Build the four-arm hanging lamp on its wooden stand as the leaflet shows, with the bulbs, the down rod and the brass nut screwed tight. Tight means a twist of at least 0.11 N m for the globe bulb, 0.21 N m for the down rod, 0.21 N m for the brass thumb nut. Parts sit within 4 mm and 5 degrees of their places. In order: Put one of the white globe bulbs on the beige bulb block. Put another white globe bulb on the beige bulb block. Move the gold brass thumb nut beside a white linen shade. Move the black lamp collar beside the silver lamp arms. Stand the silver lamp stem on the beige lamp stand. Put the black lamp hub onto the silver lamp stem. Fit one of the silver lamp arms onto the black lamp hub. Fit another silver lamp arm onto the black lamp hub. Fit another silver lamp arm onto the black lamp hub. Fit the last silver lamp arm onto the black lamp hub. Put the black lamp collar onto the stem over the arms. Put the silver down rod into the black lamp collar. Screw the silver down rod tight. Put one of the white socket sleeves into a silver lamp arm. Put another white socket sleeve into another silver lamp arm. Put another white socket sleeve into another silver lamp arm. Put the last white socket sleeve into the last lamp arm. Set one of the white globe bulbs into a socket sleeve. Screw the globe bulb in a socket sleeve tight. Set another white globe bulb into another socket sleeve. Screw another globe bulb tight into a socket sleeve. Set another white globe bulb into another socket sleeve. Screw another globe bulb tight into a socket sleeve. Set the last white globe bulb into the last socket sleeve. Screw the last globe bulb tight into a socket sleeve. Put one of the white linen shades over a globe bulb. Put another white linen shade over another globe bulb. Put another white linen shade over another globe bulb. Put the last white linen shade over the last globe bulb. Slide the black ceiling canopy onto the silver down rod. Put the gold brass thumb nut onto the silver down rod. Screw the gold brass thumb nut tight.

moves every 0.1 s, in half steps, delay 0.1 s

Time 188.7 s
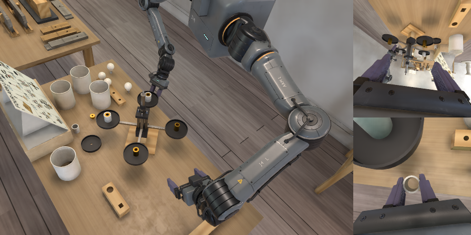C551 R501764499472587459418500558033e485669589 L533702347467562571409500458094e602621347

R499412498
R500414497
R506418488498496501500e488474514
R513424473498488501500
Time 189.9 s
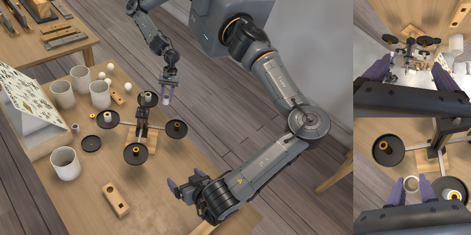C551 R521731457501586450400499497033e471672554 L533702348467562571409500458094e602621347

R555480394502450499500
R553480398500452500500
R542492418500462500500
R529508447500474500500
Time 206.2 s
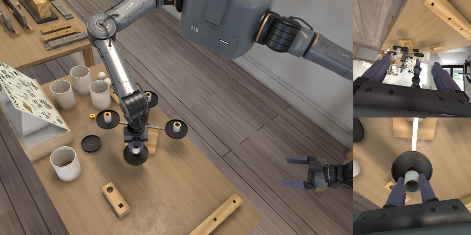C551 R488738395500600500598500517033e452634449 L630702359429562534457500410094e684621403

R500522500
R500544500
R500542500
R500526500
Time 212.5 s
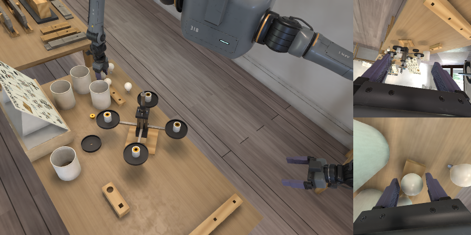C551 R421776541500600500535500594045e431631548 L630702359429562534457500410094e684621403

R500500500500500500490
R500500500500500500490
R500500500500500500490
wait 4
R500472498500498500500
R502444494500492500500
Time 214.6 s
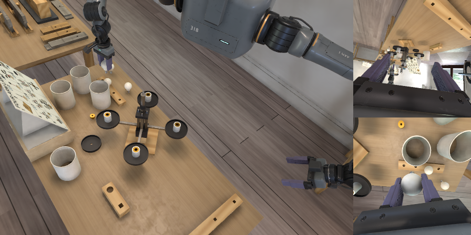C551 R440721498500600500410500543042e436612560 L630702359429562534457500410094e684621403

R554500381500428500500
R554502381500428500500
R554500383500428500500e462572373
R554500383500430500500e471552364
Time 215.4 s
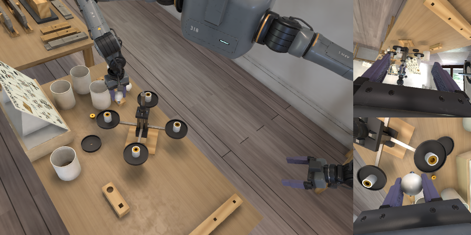C551 R464721446500600501421501439042e423630501 L630702359429562534457500410094e684621403

R554500383498428500500e532450350
R554500385500430500500e545460363
R552498385500430500500e556478377
R554500383500428498500e561490394
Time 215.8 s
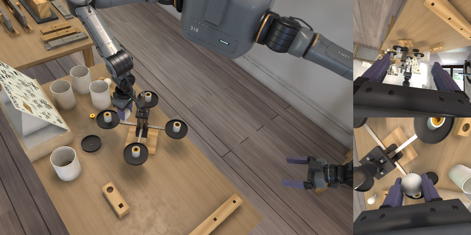C551 R475721420499600501464501407042e433622470 L630702359429562534457500410094e684621403

R554500387500430498500e569496400
R551502395498434500500e572496411
R539510420498450500500e561500434
R523520449498470500500e541508461
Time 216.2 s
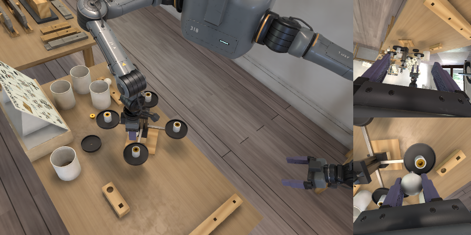C551 R486722398500600501511501401042e447621451 L630702359429562534457500410094e684621403

R507524478498486500500e519512483
R500520496500496500500
hold
hold
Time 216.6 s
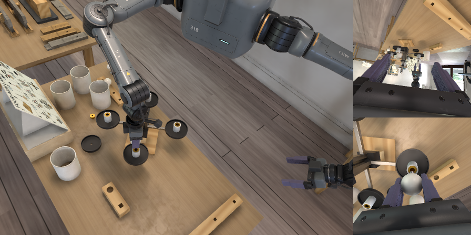C551 R487726395500600501518501402042e450623448 L630702359429562534457500410094e684621403

R500500500
hold
R500502500
R502514498
R502526498
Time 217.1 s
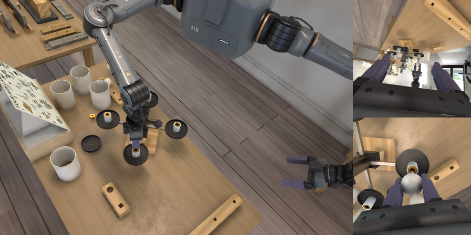C551 R487728395500600501517501402042e451624448 L630702359429562534457500410094e684621403

R502526500
R500522502
R500520500
R500518500
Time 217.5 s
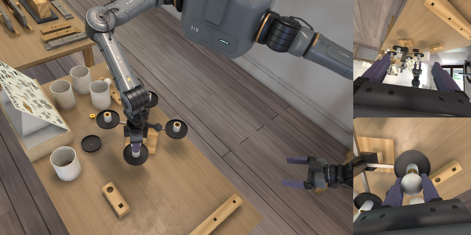C551 R487733395500600501517501402042e452627447 L630702359429562534457500410094e684621403

R500512500
hold
hold
hold
R502502502498548502500
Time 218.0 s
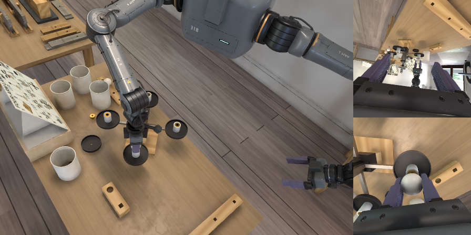C551 R487734395500600501517501402042e452628447 L630702359429562534457500410094e684621403

R502502502498594502500
R500502500498612500500
R500502500498614500500
R500502500498614500500
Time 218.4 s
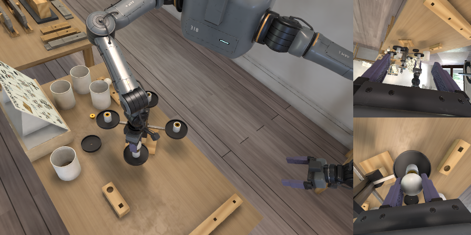C551 R487734395500600501453501412042e451634450 L630702359429562534457500410094e684621403

R500502500498614502500
R500504500498614502500e497518508
R500504498498614502500e500508502
R498504500498614502500e500500500
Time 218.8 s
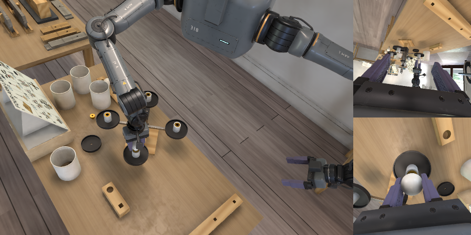C551 R487734395500600500402500478042e451638451 L630702359429562534457500410094e684621403

R498502500498614502500e500500500
R498502502500614502500e500500500
R500502502500614500500e498504504
R500502502500614500500e500500500
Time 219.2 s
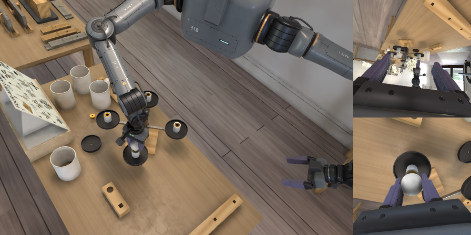C551 R487734395499600500420499560042e451638451 L630702359429562534457500410094e684621403

R500502500500614500500
R500502500498614500500e500498498
R500502502498614500500
R500502502498612500500e498500502
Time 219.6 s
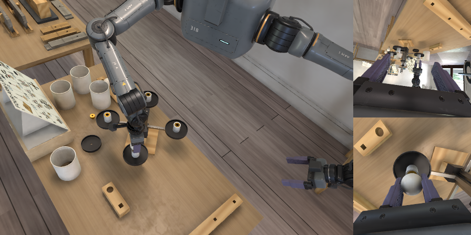C551 R487734395499600501494499600042e451639451 L630702359429562534457500410094e684621403

R502502500498612500500e498494500
R502504500498612500500e498500502
R500504500498612500500e498504502
R500504502498614502500e498506504
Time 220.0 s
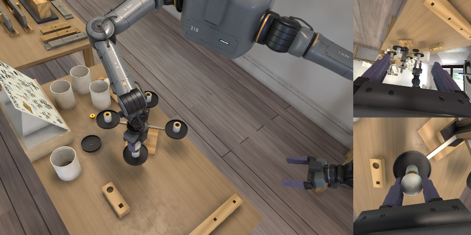C551 R487734395500600501571499570042e451638451 L630702359429562534457500410094e684621403

R500504502498614502500e498500502
R500504502498612502500e498504504
R498504502498612502500e500502500
R500504502498614502500e500506502
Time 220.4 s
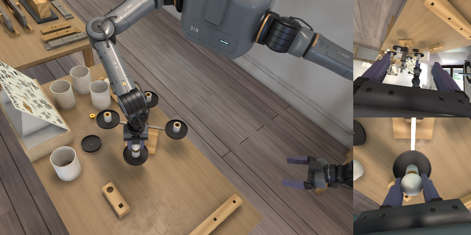C551 R487734394500600500600500491042e451638451 L630702359429562534457500410094e684621403

R500504504500604502513
R500504504500564500500
R500504504500522500500
hold
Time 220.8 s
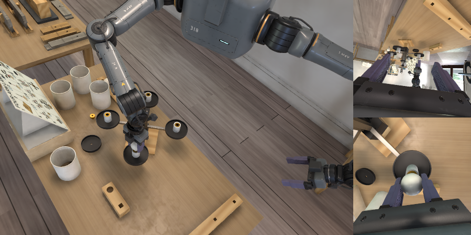C551 R487735394500600500577500436042e451641452 L630702359429562534457500410094e684621403

hold
R500500500500500500500
hold
hold
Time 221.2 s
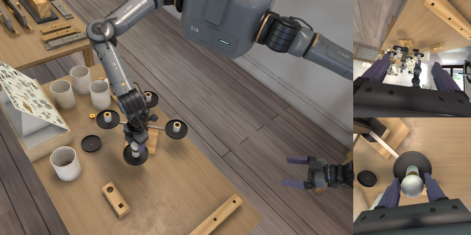C551 R487735395500600500576501435055e451641452 L630702359429562534457500410094e684621403

hold
R500500500500450500500
R500500500500402500500e501470488
R500500500500386500500
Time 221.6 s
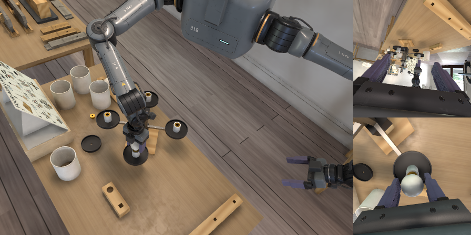C551 R487735395499600500594501467055e451638451 L630702359429562534457500410094e684621403

R500498500500386500500
R500500500502386500500
R500500498502384500500e507468486
R500500500502384498500
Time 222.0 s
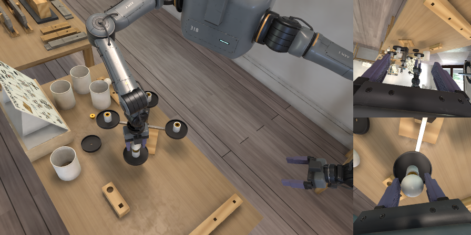C551 R487735395499600500586501552055e452632449 L630702359429562534457500410094e684621403

R500498500500386498500
R500500500500386500500e509466487
R500500500500384500500
R500500500500384500500
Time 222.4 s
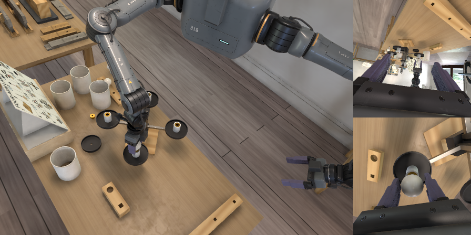C551 R487735395500600500515500599055e453625446 L630702359429562534457500410094e684621403

R498500502502386500500e515466487
R500500500502386500500
R500498498500386500500
R500500500500386500500e509484493
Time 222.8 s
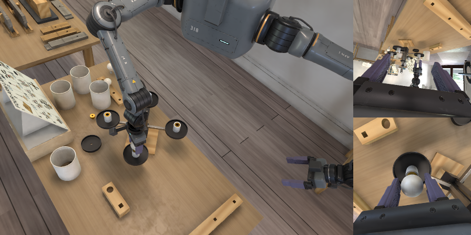C551 R487735395499600500433499575055e457618443 L630702359429562534457500410094e684621403

R500500502502386498500e502498500
R500500500500384498500e498502502 Le502502500
R500500500500384500500e498504502
R500498500500386500500e498500498
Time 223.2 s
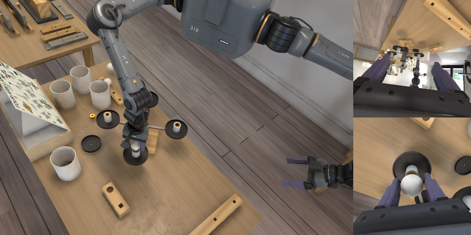C551 R487735395499600500400499496055e457618443 L630702359429562534457500410094e684621403

R500500498500386498500e500496498
R500500500500384500500e500498500
R500500500500386500500e498502500
R500500502502386500500e502502500
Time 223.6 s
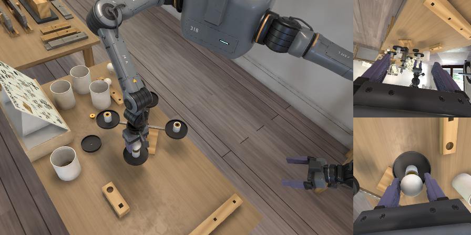C551 R487735395499600500439500421055e457617443 L630702359429562534457500410094e684621403

R498500500502386500500e502500498
R500502500500384500500
R500500500500392498460
R500498500502434500460
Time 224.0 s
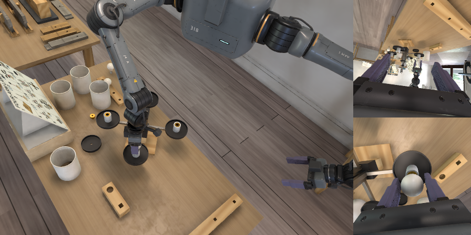C551 R487735395500600500520500402055e459614442 L630702359429562534457500410094e684621403

R500500500500478500460
hold
R500500500500500500500
R500500500500500500460
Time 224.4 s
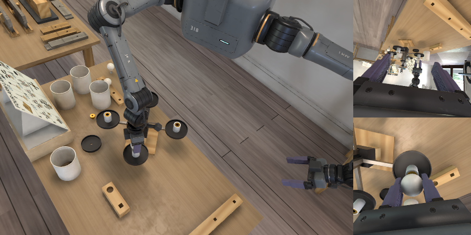C551 R487735395499600500529500404042e459614441 L630702359429562534457500410094e684621403

R500500500500508500490
R500500500500550500490
R502500500500594500490
R500500500500614500500
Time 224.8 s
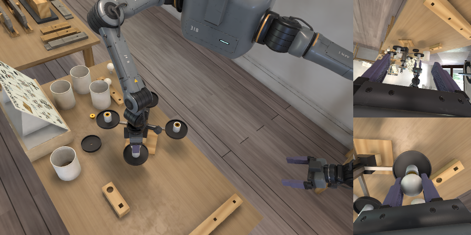C551 R487735395499600500493500400042e457617442 L630702359429562534457500410094e684621403

R500500500500618500500
R500500500498618500500
R500500500498618500500
R498500498500616500500
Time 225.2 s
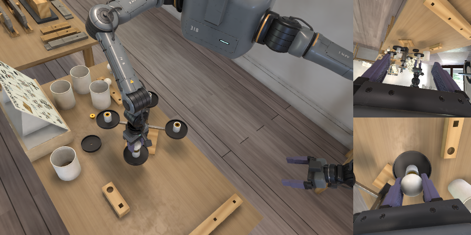C551 R487735395500600500417500444042e453625446 L630702359429562534457500410094e684621403

R500502498500616502500
R500500498500616502500
R500500498498618500500
R500500498498618500500
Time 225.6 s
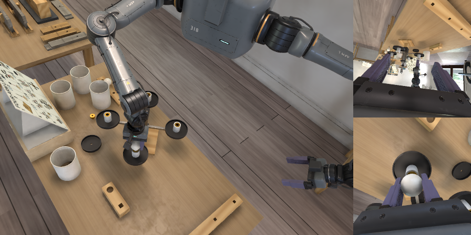C551 R487735395500600500404499529042e451633449 L630702359429562534457500410094e684621403

R500500498498618500500e497524508
R502500498498616500500
R500500498498618500500
R500500500500618502500e502512502
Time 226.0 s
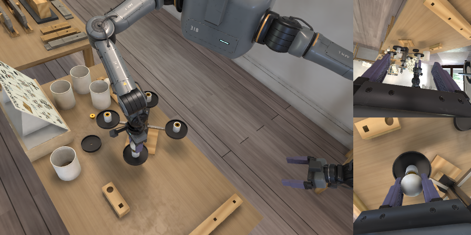C551 R487735395500600500463500593042e451639451 L630702359429562534457500410094e684621403

R500500500500618502500e500500500
R502500500498616500500e498500502
R500500500498618500500e500498498
R500502500498618502500e500500500
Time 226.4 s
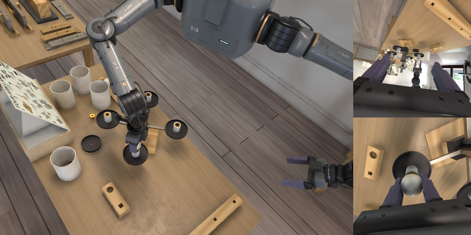C551 R487735395500600501550500587042e451639451 L630702359429562534457500410094e684621403

R500502500498618502500e500500500
R500502500498618502500e500506502
R498502500498618502500e500502500
R498502500500616502500e500502502
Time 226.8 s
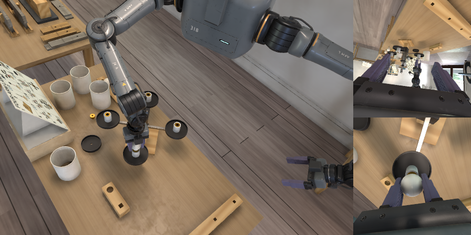C551 R487735395500600500599500515042e451639451 L630702359429562534457500410094e684621403

R498502502500616502500e500500500
R500500502500618502500
R500500502500610502513e499516508
R500500502500568502500
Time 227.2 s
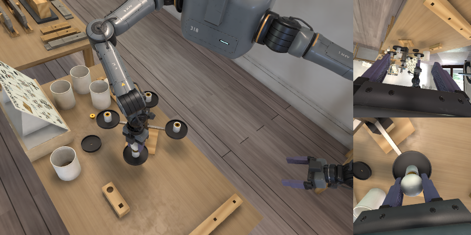C551 R487735395500600500575500434042e451641453 L630702359429562534457500410094e684621403

hold
R500500500502504500500
hold
hold
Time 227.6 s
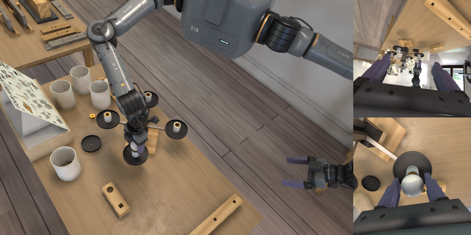C551 R487736395500600501568501426055e451642452 L630702359429562534457500410094e684621403

hold
hold
R500500500500450500500
R500500500500400500500
R500500500500384500500e499470490
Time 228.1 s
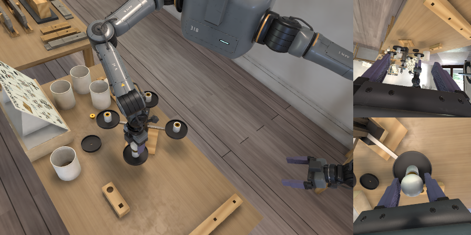C551 R487736395499600500585501447055e451640452 L630702359429562534457500410094e684621403

R500500500500382500500
R500500500502382498500
R502500500502384498500e505470488
R500500500500384500500
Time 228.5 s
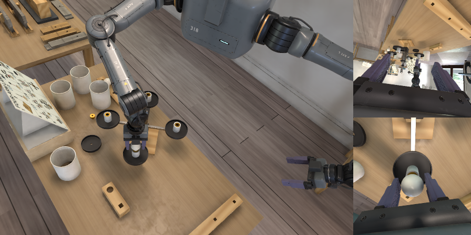C551 R487736395500600501595500533055e452633449 L630702359429562534457500410094e684621403

R500500500500382500500e507464486
R500500500500382500500
R500498500500384500500
R500500500502384500500e513466487
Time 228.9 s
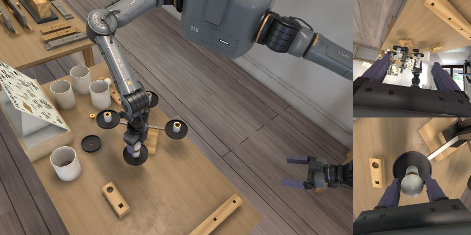C551 R487736395499600500534500594055e453626446 L630702359429562534457500410094e684621403

R500500500502384500500
R500498498500382498500
R500500500500382498500e517462485
R500500500500382500500
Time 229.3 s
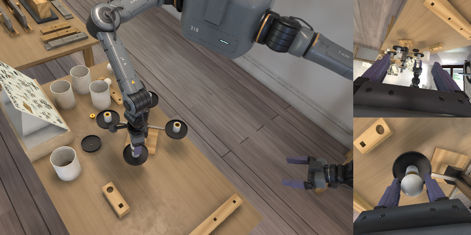C551 R487736395500600500447500585055e457618443 L630702359429562534457500410094e684621403

R500500500500384500500e513478491
R500500500502384500500e502496496
R500500500502384500500e498504502 Le498502500
R500498500500384498500e496504502 Le500500498
